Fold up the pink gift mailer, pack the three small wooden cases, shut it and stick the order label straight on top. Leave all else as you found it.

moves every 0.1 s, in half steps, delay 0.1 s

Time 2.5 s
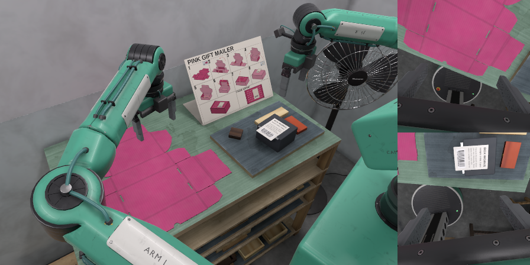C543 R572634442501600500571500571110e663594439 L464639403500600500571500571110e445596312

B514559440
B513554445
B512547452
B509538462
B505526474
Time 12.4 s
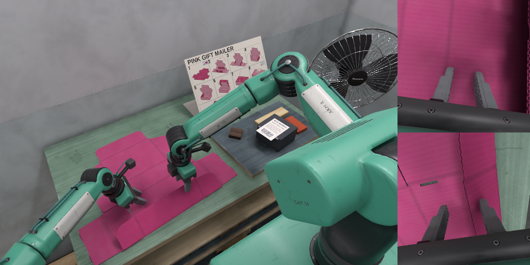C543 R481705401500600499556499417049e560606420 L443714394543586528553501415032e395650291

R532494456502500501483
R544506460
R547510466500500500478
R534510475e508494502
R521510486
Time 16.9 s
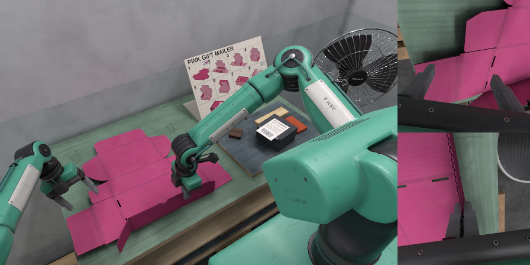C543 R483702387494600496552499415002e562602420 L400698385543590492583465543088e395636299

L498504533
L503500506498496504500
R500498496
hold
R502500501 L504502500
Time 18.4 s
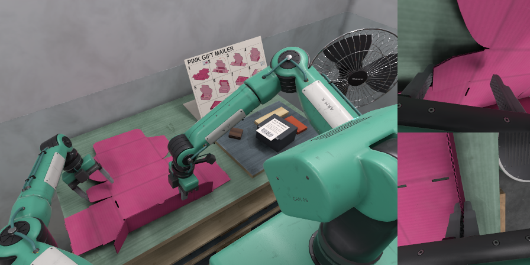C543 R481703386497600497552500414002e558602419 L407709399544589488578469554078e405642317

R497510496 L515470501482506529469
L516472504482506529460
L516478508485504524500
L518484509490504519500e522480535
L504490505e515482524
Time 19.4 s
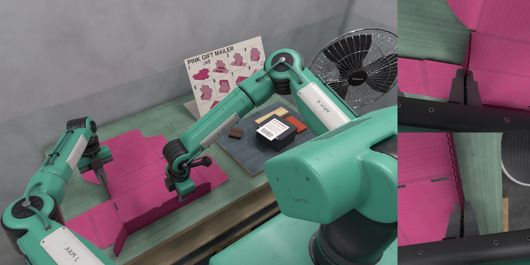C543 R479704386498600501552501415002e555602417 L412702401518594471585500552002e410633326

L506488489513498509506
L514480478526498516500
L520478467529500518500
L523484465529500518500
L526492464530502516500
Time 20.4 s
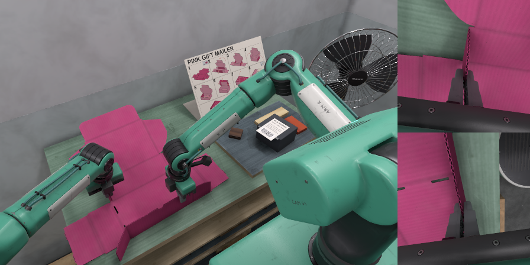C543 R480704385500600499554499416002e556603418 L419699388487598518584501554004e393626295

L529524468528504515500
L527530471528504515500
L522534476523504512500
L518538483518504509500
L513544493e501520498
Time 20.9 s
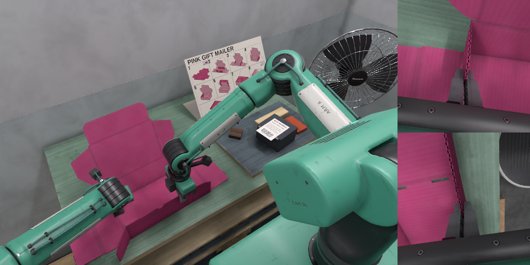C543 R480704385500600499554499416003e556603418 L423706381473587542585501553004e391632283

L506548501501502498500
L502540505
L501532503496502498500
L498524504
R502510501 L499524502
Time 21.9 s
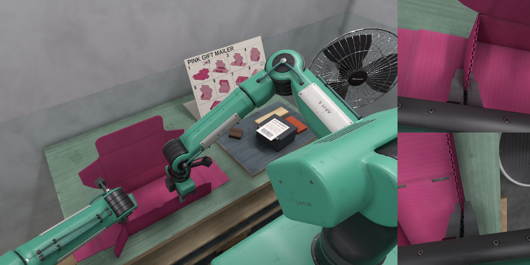C543 R480704385499600500552500415002e555603417 L425714381475588540585500553003e391637284

L496518503471502482500
L496518503469500481500
L496516503471498482500e510494537
L496516503471498482500e510494537
L496516503473500483500
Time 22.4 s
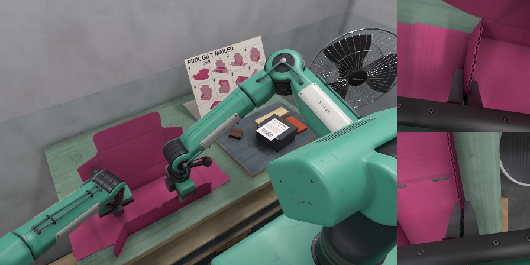C543 R480704385499600500552501415002e555603417 L424715381489598518585500552003e392633291

L496516503482500491500
L496514503
hold
L496514503498498499500
R500500500499500502500
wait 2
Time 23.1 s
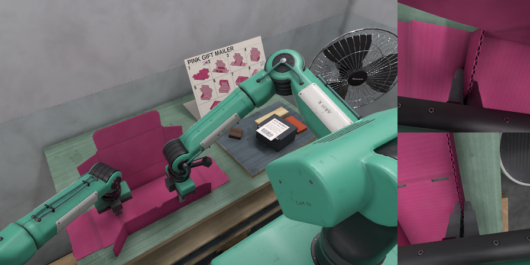C543 R479704385499600500552501414002e555603417 L424715381495599509585500552003e394633295

hold
R503500499500500500530 L498514499498500499490
hold
hold
R500500500
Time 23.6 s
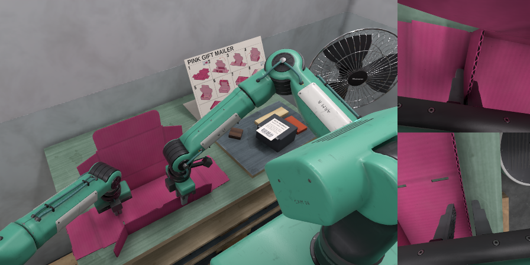C543 R480704386499600501552501414032e555603417 L424715381495600509586500552003e394632295

R502500501498500499504 L498514499498498499500
R526506514499500497500
R556514535
R567514549501494498500
R559510554500484500500
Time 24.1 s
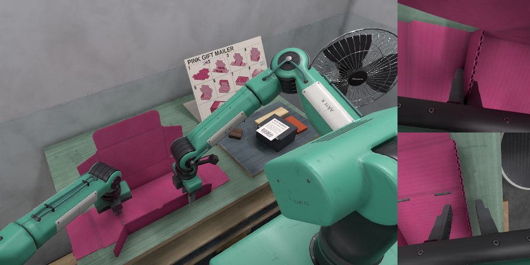C543 R487706390500600500552500415036e560603419 L424715381495600509585500552002e394632295

R538506552500470500500
R518506546499456497503e528510511
R497504535499446497500e507508504
R483502518500442500500
R474500506502438501500
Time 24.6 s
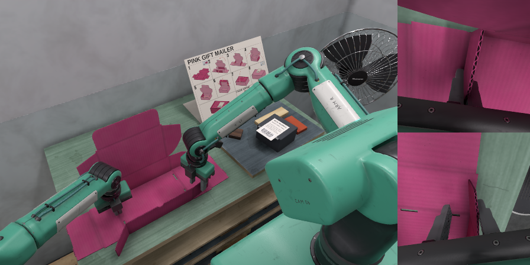C543 R493708402500600500579499439039e570605423 L424715382495600509585500552002e394633295

R471498503500438500500
R471498498500438500500
R472500497500438500500
R472500492500436500500
R473498490500438500500e474508493
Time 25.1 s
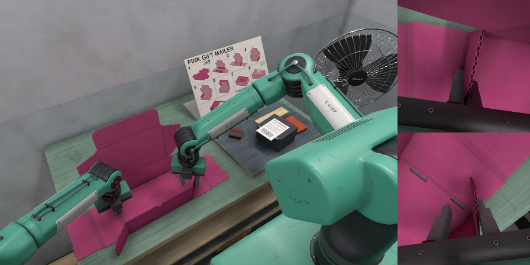C543 R485708402500600500600500493040e566609423 L424715382495600509585500552002e394633295

R475500487501438498500
R477500483500438500500
R470500475500448500500
R460500469502460501500
R462500457500478500500
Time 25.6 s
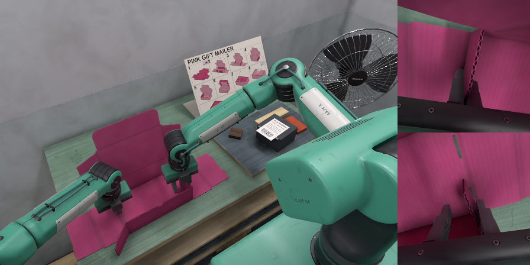C543 R478707397500600500589500545040e560611421 L424715382495600509585500552002e394632295

R473500445500492500500
R488500446
R499500454
R504500471
R504496488497500501493
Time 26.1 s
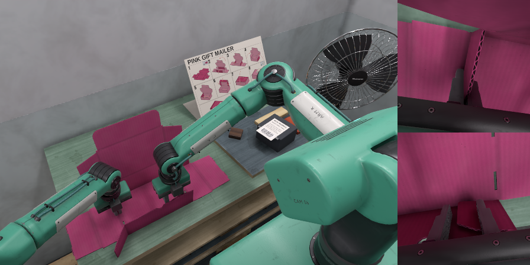C543 R473708385500600501586499552039e551612417 L424715381495600508586500551002e394632295

R503462520495502504500e525480509
R500422550493506510480
R517410570483512523500
R543424577471516537492
R560456587465520545500 L498516499
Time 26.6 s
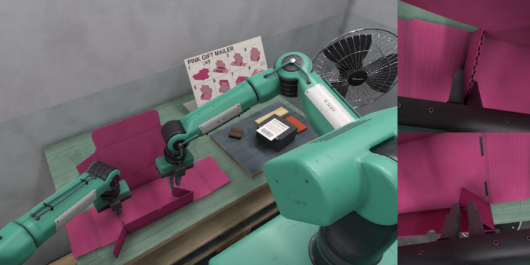C543 R475693396487599492588515546006e562607421 L424715382495600509586499552002e394632295

R566490592463520544500
R566514597463520539500e658586514
R563520599464520538494
R547526600467516537500
R525532602470512534500
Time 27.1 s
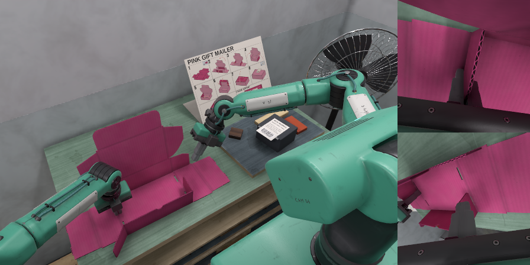C543 R491692421449579468579558518000e607625428 L424715382495599509585500552002e394632295

R495534599477508531500
R468536590484504526500
R445538552491502518500
R429538510494500511500e426542499
R434530474497500505500e439528499
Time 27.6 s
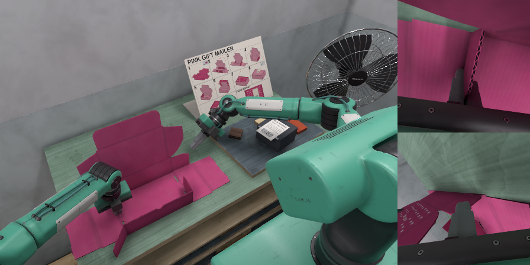C543 R485702442431559458564577502000e608647426 L424715382495599509585500552002e394632295

R448524452e465516497
R480514440504500500500e496504500
R507504436512498499500e524488502
R517500446525494500500e527474505
R508498459538488500500e511460508
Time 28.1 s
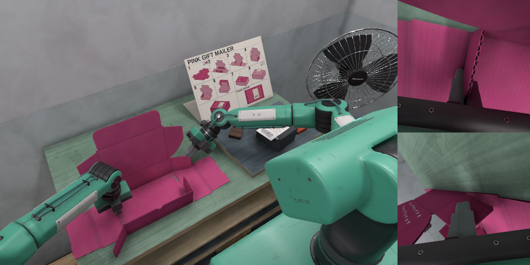C543 R479707429430560461563577507000e603650426 L424715382495599509585500552002e394632295

R496498464547486498500
R492500464549486497500
R480500460549492490500
R471500457546502482500
R461498463545508479500e396404499
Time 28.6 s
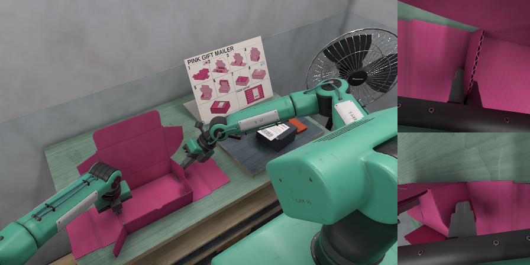C543 R476707419437576484564563544000e600633429 L424715382495599509585500552002e394633295

R456500472545512479500e390440489
R450500487542514481500e393470484
R445498500538512484500e398488479
R449496511525508491500e424494482
R458496516511504497500
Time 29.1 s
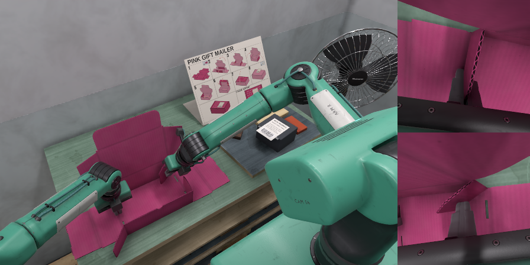C543 R464707415451585520577531555000e573618426 L424715382495599509585500552002e394632295

R476498515
R494498503
R517488477
R534472448497500501500
R550450440486496504500
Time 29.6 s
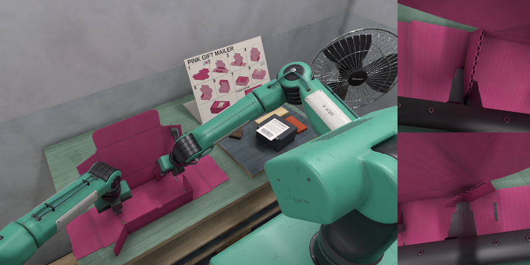C543 R462705413452584523578530555000e568617424 L424715382495599509585500552002e394632295

R560434448472492506500
R575434474463490505500 L499512497499500497500
R589444500457492504500 L499508497500500496500
R595468530462494500500 L497506496500500496500
R597492552470498493500 L499504497501500494500
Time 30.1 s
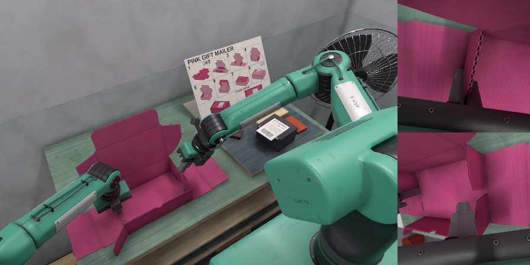C543 R481690406448585496573548549000e591610428 L424715382496599509585498552002e393633294

R599508562476500490500e598528495 L499502497501500494500
R599514564479500489500e586530492 L499500497501500494500
R598522563481500490500e574532489 L499498497503500495500
R592534561482500491500 L499496497503498495500
R581556552489500494500 L501494498504498493500
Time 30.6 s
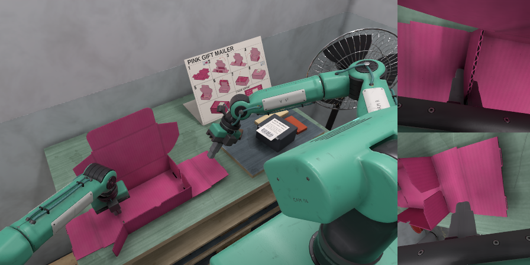C543 R507693423455587478577550539000e618616426 L424715381501599510585494552002e393633292

R568576543496500495500 L500494500506500494500
R543560525 L499496497
R516524508 L499498497
L501498498
hold
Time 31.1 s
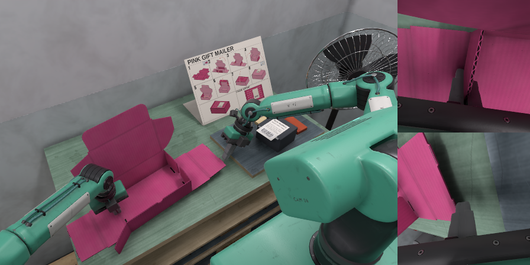C543 R519706431457587474579549537000e627625424 L424714381503599512585491552002e392633290

R500498500
hold
hold
L501498498
hold
hold
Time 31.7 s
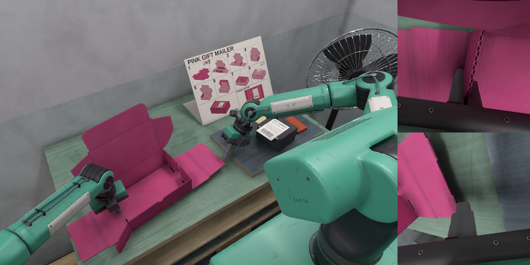C543 R519706432458587475579549537000e627625424 L424714381503599512585491552002e392633290

R489510512500494500500
R478522529500490500500
R471528537500488500500e447522515
R470524531499488502500e448520513 Le501498503
R464514504
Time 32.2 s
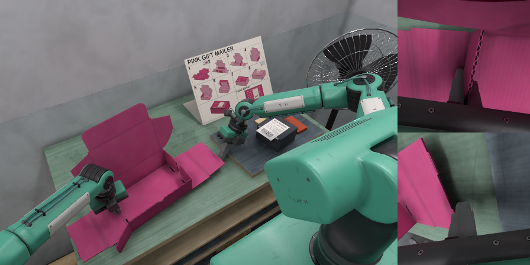C543 R515710437459587472576549542000e620628426 L424714381503599512585491552002e392634290

R459504478502498501500 L503496499502500501500
R473500479 L502502496495500509500
R485492485499502502517 L506504501492502514500
R490468485485512508500 L511506506497504510500
R489444478470524514540 L510508503
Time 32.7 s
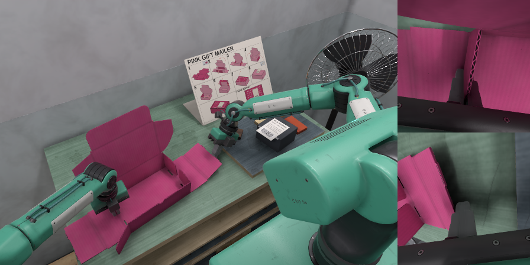C543 R507712436460587470575550544001e613630427 L423715381496600507584499554003e393632294

R480442469462528516532 L504510497
R471454462460528515535 L504512497
R457468457463522514500e496526498
R442482451469516515508e481530501 L504512497
R435490447479508514500e466530504
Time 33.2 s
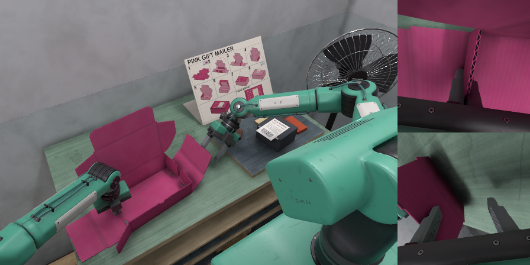C543 R501700428441568456573568508073e618634426 L424715381495599509584500554003e393632294

R433494446488504510500e456526506
R432492448e446512508
R433492451e443494508
R441488457507498495500
R453484466515496490497
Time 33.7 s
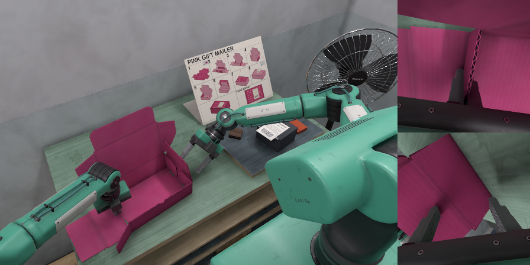C543 R483698414435559452568573497077e607637428 L424715381495599509584499554003e393632294

R465490477525488486500
R473502488535480485492
R480510499541474483500
R485514503542470481495e422440493
R487518507541472479500e422442488
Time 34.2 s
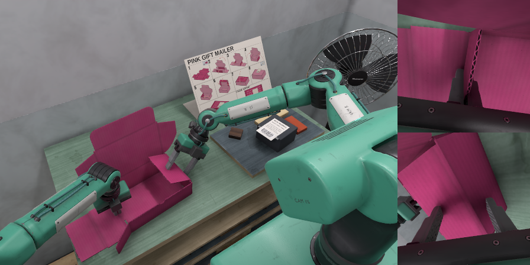C543 R474697409448577462575562524069e590623429 L424715381495599509584500554003e393632294

R489520508541474479494
R492526511541480474500
R490534515541490470491
R492538516543498466500
R491542518540502467492
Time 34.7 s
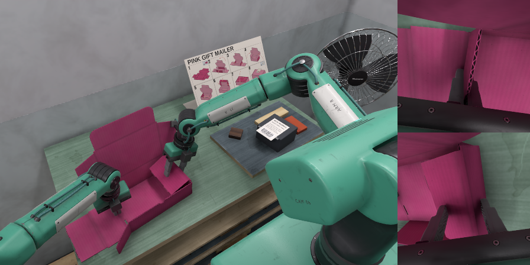C543 R471702412474595486577530557050e569609424 L423715381495599509584500554003e393632295

R499544520533504472494
R501536514525502479496e446514478 L505512498
R508534515520502484500e462524486
R510528515519502485476e467526489
R510516510511502497500
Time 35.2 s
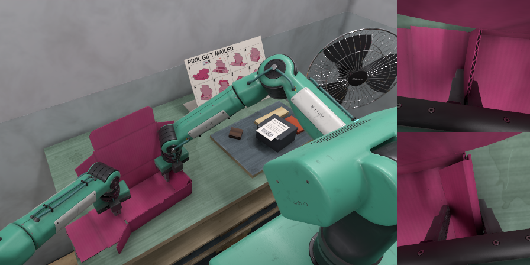C543 R471712416497599513580495559044e550606416 L423715381495599509584499554003e393632294

R511508506500500509460
R504508500494498515500 L507512499498504499500
R504508500496500512500
R504508502502502505500 L507512499
hold
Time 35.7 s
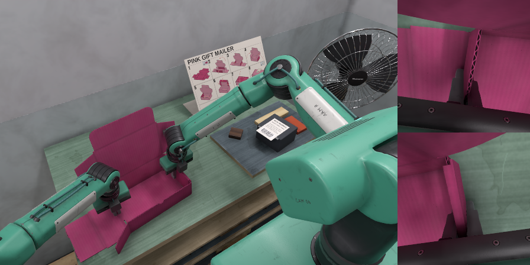C543 R473713417490599513580500560009e556608419 L423715381495600509584500554003e393632294

hold
R504508502515502510508e507506504
R504510502528502520500e512508507
R504512502532502521508e514510508
R505514498525502518500e515524510
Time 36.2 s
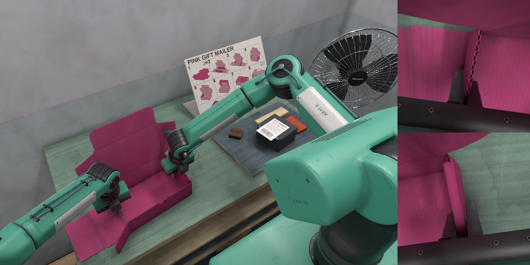C543 R472713418484596522580500560009e558608420 L423715381495600509585500553003e393632294

R505516498514500512500e505530507
R504524497506500506500
hold
hold
R505522498
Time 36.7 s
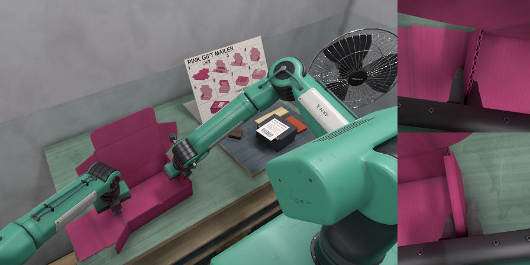C543 R473714418477592532581500559009e560611421 L424715381495600509585500553002e394632295

hold
hold
R505524498503498504509
R504528497
hold
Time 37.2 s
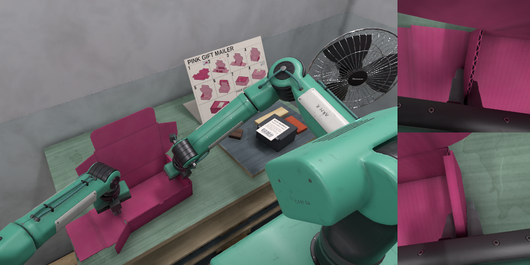C543 R473714418478592531581500559010e560611421 L424715381495600509585500553002e394632295

hold
hold
hold
hold
hold
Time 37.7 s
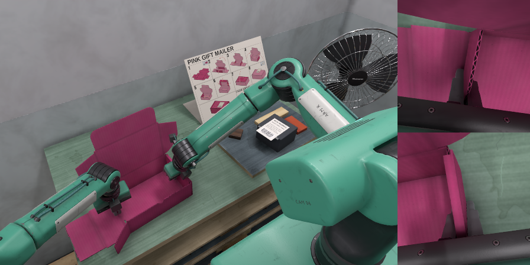C543 R473714418478593531581500559010e560611421 L424715381495599509585500553002e394632295

hold
hold
hold
R502510501507500504490
R500496500 L504510500498502499531
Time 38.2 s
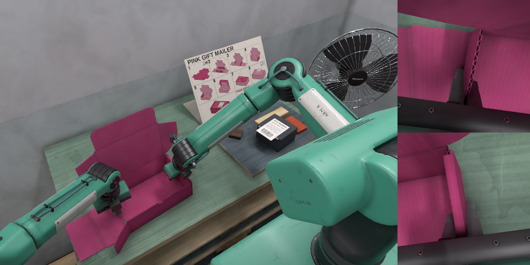C543 R473714418478593530581500559010e560611421 L424715381495599509585500553002e394632295

R497494501 L502492510
R497492501 L500474521500500500535
L506470523513496509500
L514474516528494520505
L517478511535492523500
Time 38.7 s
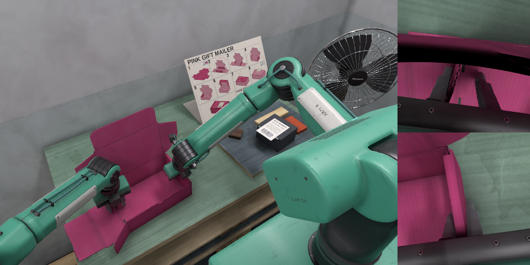C543 R472714418477592533581500559009e560610421 L424712385493599512584500554038e394631296

L518480514533492522500
L524486527526494519500
L528492540518496512500e513506539
L523494551511498506500e518504548
R503500499 L513496552e519502549
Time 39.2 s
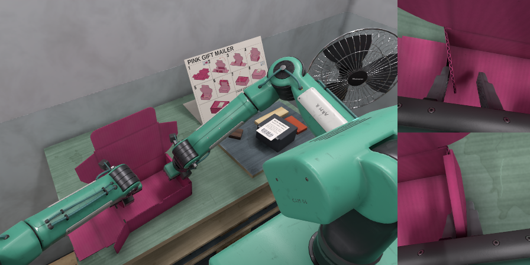C543 R472713418476591533581499559009e560610421 L429708391474590536581500559043e394632297

L503498545
L496498534
L495498518
L503494499
L516478466500500500500
